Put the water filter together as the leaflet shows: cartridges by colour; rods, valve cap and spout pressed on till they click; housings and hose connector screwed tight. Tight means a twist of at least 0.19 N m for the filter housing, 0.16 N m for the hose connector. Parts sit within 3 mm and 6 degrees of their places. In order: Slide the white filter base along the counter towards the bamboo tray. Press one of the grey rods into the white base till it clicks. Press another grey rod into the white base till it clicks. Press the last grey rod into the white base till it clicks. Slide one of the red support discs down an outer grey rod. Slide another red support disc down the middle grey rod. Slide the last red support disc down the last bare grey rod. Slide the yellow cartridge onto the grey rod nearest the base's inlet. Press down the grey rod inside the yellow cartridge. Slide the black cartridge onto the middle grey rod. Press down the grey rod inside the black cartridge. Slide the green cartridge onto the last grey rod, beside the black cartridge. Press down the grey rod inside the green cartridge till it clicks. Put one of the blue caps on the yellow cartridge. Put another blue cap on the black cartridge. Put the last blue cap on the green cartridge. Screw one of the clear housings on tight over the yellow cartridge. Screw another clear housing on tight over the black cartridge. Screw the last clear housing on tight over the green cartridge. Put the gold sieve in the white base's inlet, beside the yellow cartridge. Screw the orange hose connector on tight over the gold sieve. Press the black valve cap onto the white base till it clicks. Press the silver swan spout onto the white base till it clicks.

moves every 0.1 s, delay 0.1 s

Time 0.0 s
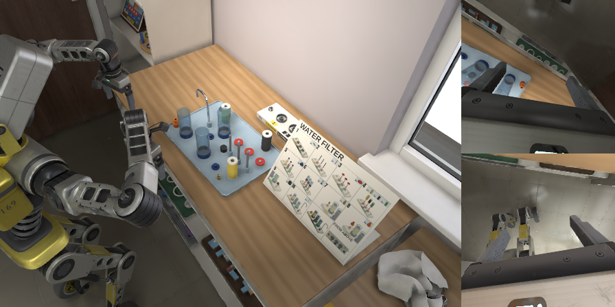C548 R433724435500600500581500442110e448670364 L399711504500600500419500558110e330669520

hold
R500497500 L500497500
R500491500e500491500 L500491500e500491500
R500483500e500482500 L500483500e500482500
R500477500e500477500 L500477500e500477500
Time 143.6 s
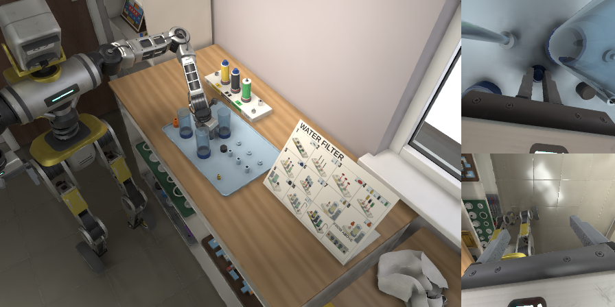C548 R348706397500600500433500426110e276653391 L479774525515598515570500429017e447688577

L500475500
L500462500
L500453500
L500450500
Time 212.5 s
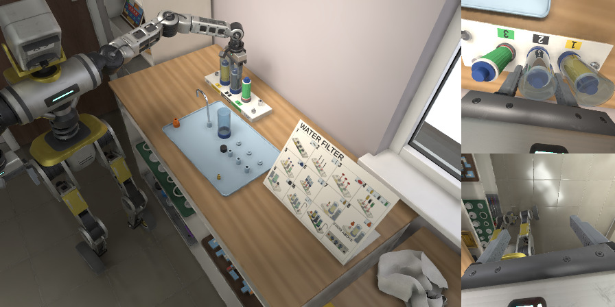C548 R348706397500600500433500426110e276653391 L507746599500600500449500586056e437676588

L500500500500511500500
hold
hold
hold
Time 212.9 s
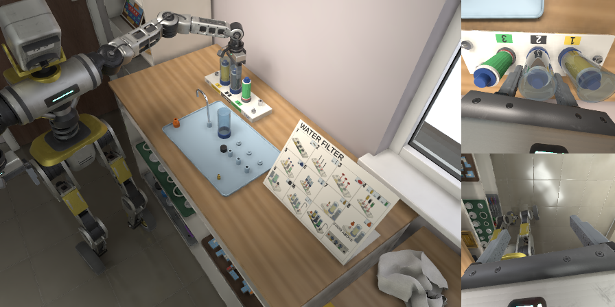C548 R348706397500600500433500426110e276653391 L507746599500600500459500591055e437677588

L500500500500502500510
L500500500500500500508
L500500500500483500500
L500500500500463500500
L500500500500453500500
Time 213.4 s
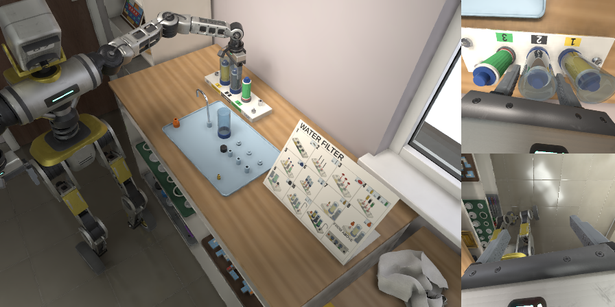C548 R348706397500600500433500426110e276653391 L507746599500600500450500587063e437677588

L500500500500451500500
L500500500500451500500
L500500500500451500500
L500500500500451500500
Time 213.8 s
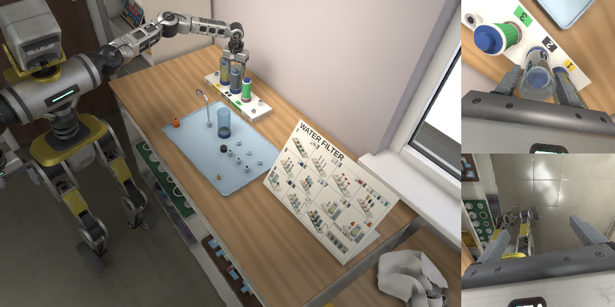C548 R348706397500600500433500426110e276653391 L507746599500600500405500532063e437677588

L500500500500451500500
L500500500500451500500
L500500500500451500500
L500500500500451500500
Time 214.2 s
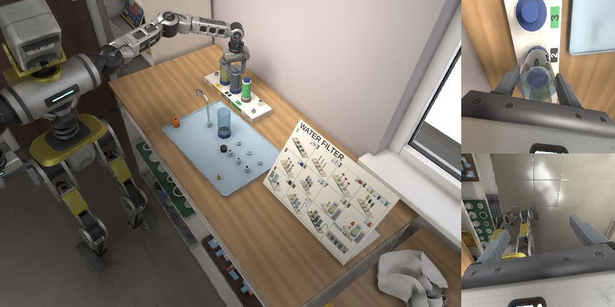C548 R348706397500600500433500426110e276653391 L507746599500600500408500460063e437676587

L501500500500454499487
L500500500500473499500
L499500499500493500500
L499500499500506500500
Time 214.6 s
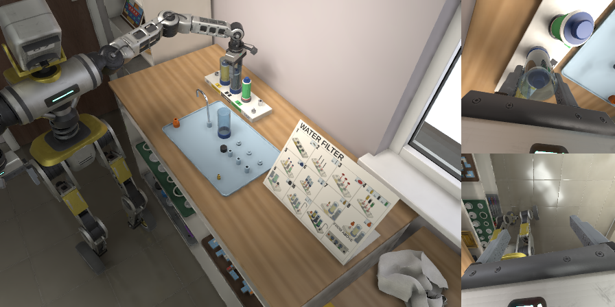C548 R348706397500600500433500426110e276653391 L507746599500600500447500415055e437676587

L499500499500511500500
L499500499500509500500
hold
hold
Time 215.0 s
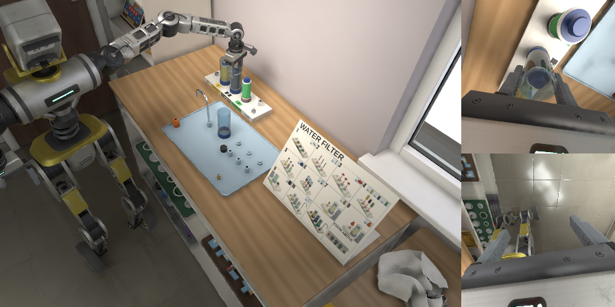C548 R348706397500600500433500426110e276653391 L507746599500600500440500420055e437676587

L499499499500508500500
L499499499500513500500
L499500499500511500500
hold
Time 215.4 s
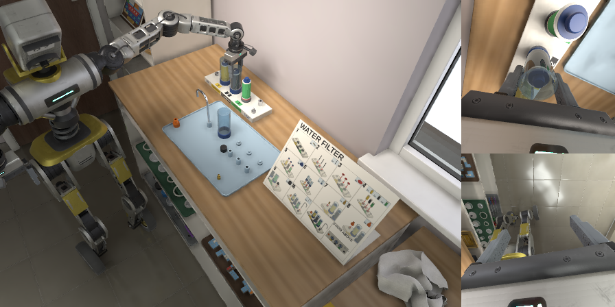C548 R348706397500600500433500426110e276653391 L507746599500600500434500425055e437676587

hold
L500500498500508500500
L500500498500513500500
L500500498500510500500
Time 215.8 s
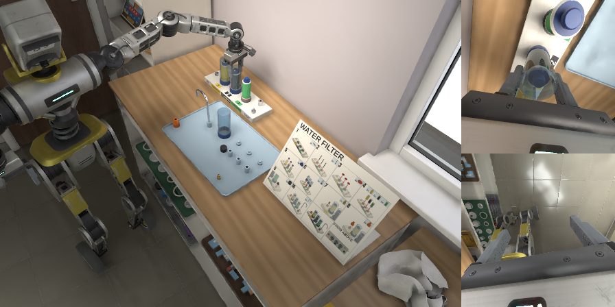C548 R348706397500600500433500426110e276653391 L507746600500600500429500429055e437676587

L500500498500506500500
hold
hold
L500500498500503500513
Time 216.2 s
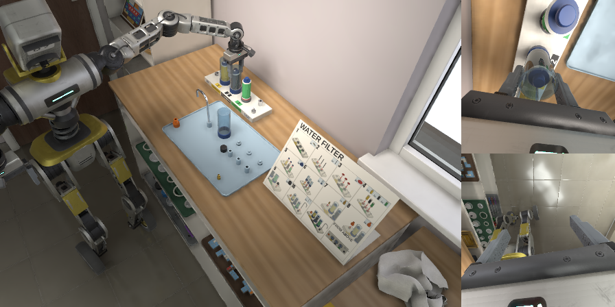C548 R348706397500600500433500426110e276653391 L507746600500600500425500434055e437676587

hold
hold
hold
L500495501
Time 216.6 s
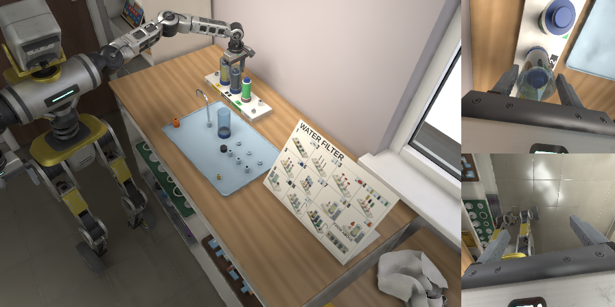C548 R348706397500600500433500426110e276653391 L507746599500600500424500435068e437676587

L500486500e497500503
L500478500
L500472500
L499471495501498500500
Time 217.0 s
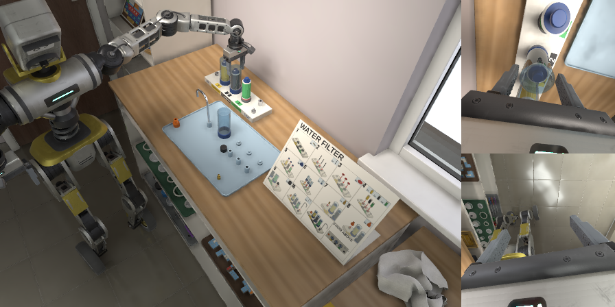C548 R348706397500600500433500426110e276653391 L507740599500600500423500436068e436675588

L498472486500495500500
L495481474500490501500
L493496461500485501500
L492506454500482500500
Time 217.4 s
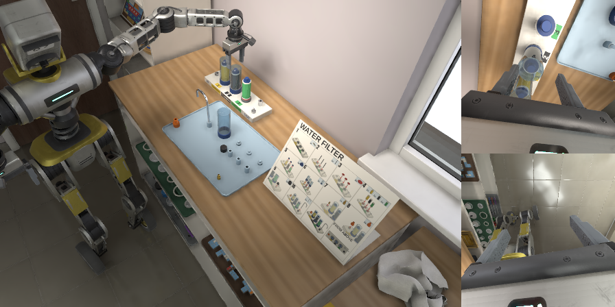C548 R348706397500600500433500426110e276653391 L506729593500600500429500430068e434672590

L491508453499481500500
L491507453499481500503
L491507453500481500500
L492508452500481500500
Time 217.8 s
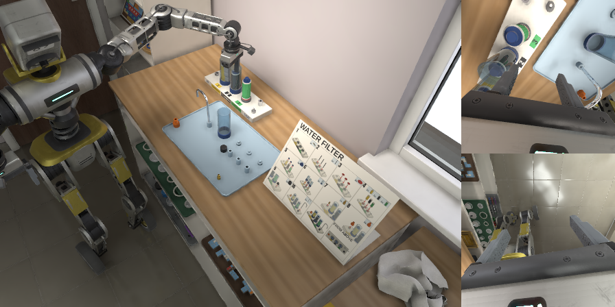C548 R348706397500600500433500426110e276653391 L502732573500600500451500413071e432670590

L492507453499481500500
L491507453499481500500
L491507453500481500500
L492508453500482500500
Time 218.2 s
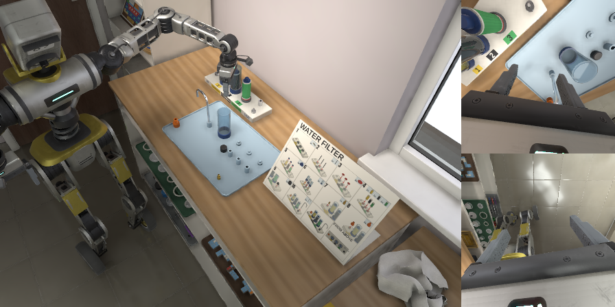C548 R348706397500600500433500426110e276653391 L498735552500600500477500403071e436673588

L492507456499483501500
L493506463499485500500
L495504473500489500500
L497502484500493500500
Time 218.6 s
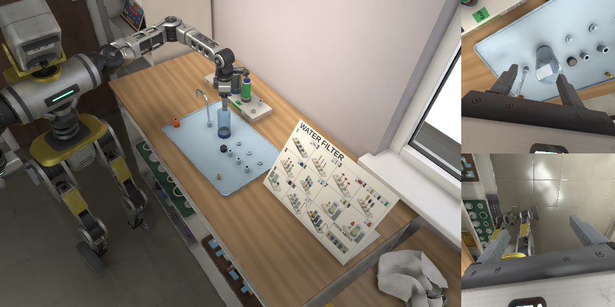C548 R348706397500600500433500426110e276653391 L495738534500600500502500400071e442680583

hold
hold
hold
hold
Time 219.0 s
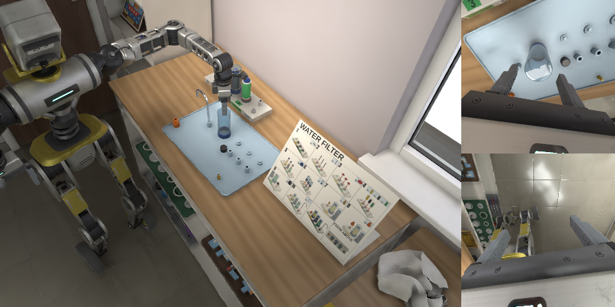C548 R348706397500600500433500426110e276653391 L494738530500600500508500400071e444683581

L500514500
L500528499
L499531499
L499526500
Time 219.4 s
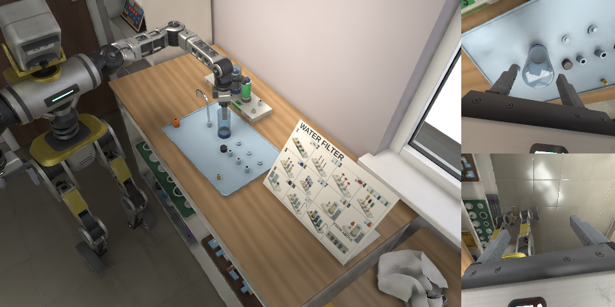C548 R348706397500600500433500426110e276653391 L494746529500600500508500400071e444683581

L499516500
L500507500
L500502500
hold
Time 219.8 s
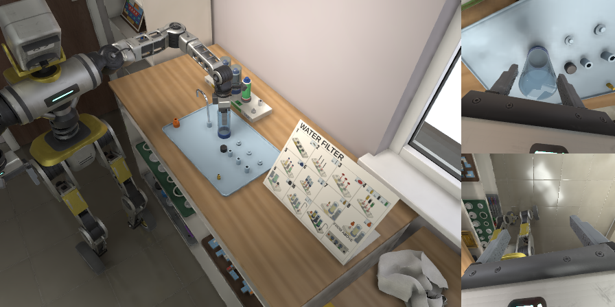C548 R348706397500600500433500426110e276653391 L494752529500600500508500400071e444685581

L500500500500500500474
hold
hold
hold
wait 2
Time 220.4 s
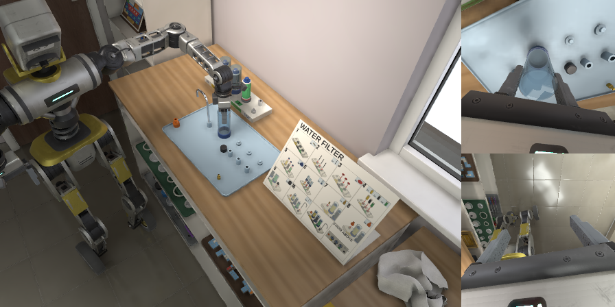C548 R348706397500600500433500426110e276653391 L494752529500600500508500400055e444685581

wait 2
L500496500
L500490500
L504478502500502500500
L509469505500505500500
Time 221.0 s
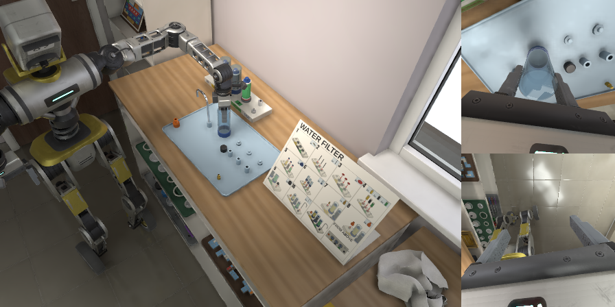C548 R348706397500600500433500426110e276653391 L494749530500600500508500400055e444684581

L518467510500510500500
L526470514500515500500
L530472516500517500500
L531473516500518500500
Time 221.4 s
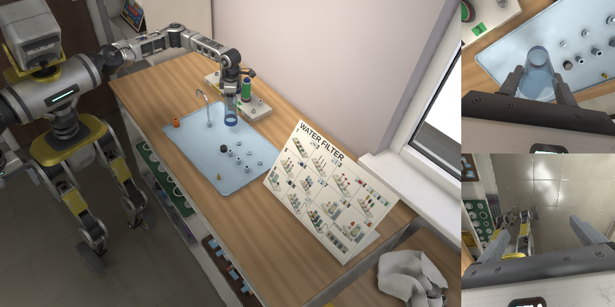C548 R348706397500600500433500426110e276653391 L503735534500600500490500400055e445685579

L531473516500518500500e515504481
L531473517501517499500e516501478
L531472517501517499500
L529473517501518500500
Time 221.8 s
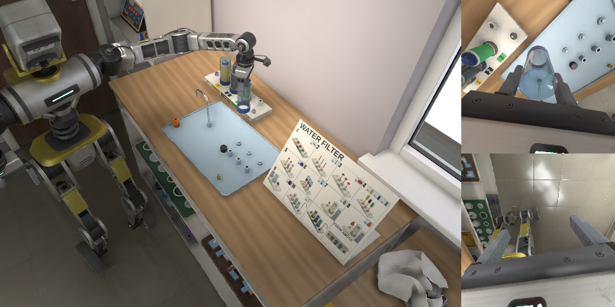C548 R348706397500600500433500426110e276653391 L516723542500600500465500406055e451687571

L525475519501518499500
L521478522501517499500
L514481526500517499500
L508484529500518499500
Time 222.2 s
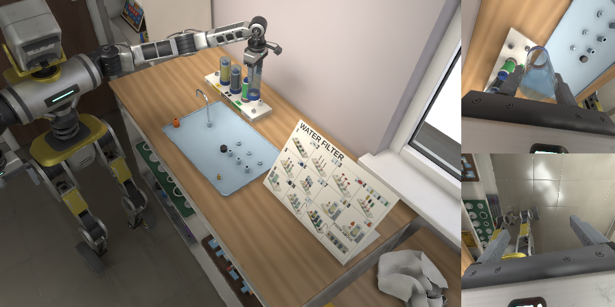C548 R348706397500600500433500426110e276653391 L526713550499600499442499419055e458683559

L502488533501518499500
L496491536501517500500
L490494539501517500500
L486496540500517500500
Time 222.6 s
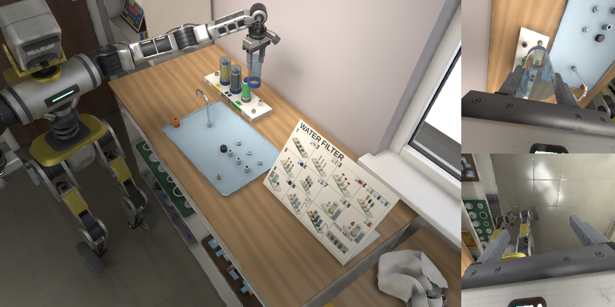C548 R348706397500600500433500426110e276653391 L526708565500600500422499437055e458677558

L485498539500516500500
L487500534500515500500
L492505522501510500500
L496508510500504500500
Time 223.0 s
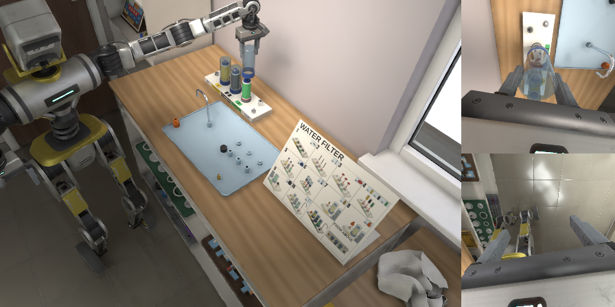C548 R348706397500600500433500426110e276653391 L520708580500600500410500456055e453677568

L498506503500501500500
hold
hold
L500504500
